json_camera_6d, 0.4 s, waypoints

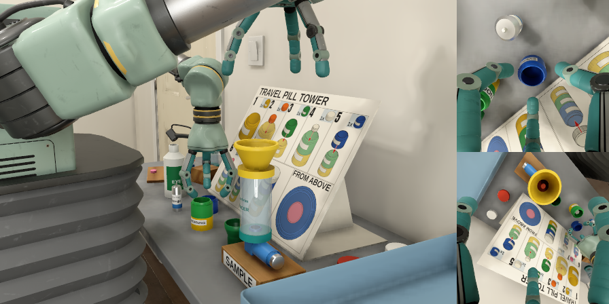R 80 -130 646, 0 98 22, -59 -18 79, 142, tips 0 -82 147, 71 41 147, -71 41 147. L -45 81 940, 0 97 22, -11 -22 97, 59, tips 0 40 147, 31 -18 147, -32 -18 147. Base. Camera 340, 0 -98 -22
{"right": {"position": [0.080, -0.130, 0.646], "rotation": [-0.809, 0.131, -0.573, -0.588, -0.178, 0.789], "gripper": 0.142, "thumb": [0.000, -0.082, 0.147], "index": [0.071, 0.041, 0.147], "middle": [-0.071, 0.041, 0.147]}, "left": {"position": [-0.045, 0.081, 0.940], "rotation": [-0.994, 0.028, -0.102, -0.106, -0.221, 0.969], "gripper": 0.059, "thumb": [0.000, 0.040, 0.147], "index": [0.031, -0.018, 0.147], "middle": [-0.032, -0.018, 0.147]}, "base": [0.000, 0.000, 0.000]}

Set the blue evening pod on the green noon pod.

{"right": {"position": [0.081, -0.130, 0.646], "rotation": [-0.809, 0.132, -0.573, -0.588, -0.177, 0.789], "gripper": 0.142, "thumb": [0.000, -0.082, 0.147], "index": [0.071, 0.041, 0.147], "middle": [-0.071, 0.041, 0.147]}, "left": {"position": [-0.045, 0.082, 0.942], "rotation": [-0.995, 0.028, -0.100, -0.104, -0.224, 0.969], "gripper": 0.039, "thumb": [0.000, 0.029, 0.145], "index": [0.020, -0.011, 0.144], "middle": [-0.020, -0.011, 0.144]}, "base": [0.000, 0.000, 0.000]}
